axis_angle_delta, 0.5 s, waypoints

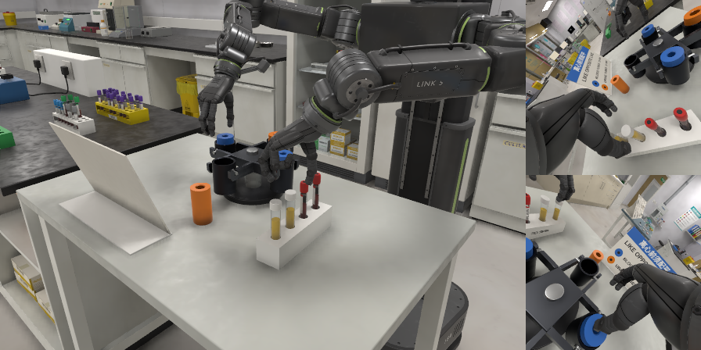R 582 -170 955, 0 0 -100, 97 26 0, 60, tips 13 3 105, 20 76 106, 6 75 106, -9 35 50, -18 34 46. L 644 126 946, 0 0 -100, -50 87 0, 53, tips 12 -6 104, 20 -72 105, 6 -72 105, -8 -34 55, -17 -32 50. Base. Camera 1102 586 1241, -59 -69 -41, -75 66 -1

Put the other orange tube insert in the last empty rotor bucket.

right position: 12.0 10.0 -2.4; rotation: 0.20 -0.97 -0.13 0.2; gripper: 6.4; thumb: 0.0 -0.3 0.0; index: 0.0 0.2 0.0; middle: 0.0 0.2 0.0; ring: 0.0 -0.1 0.5; little: 0.1 -0.2 0.3
left position: 0.1 0.1 -0.1; gripper: 5.3; thumb: 0.0 0.0 0.0; index: 0.0 0.0 0.0; middle: 0.0 0.0 0.0; little: 0.0 0.0 -0.1
base: 0.0 0.0 0.0
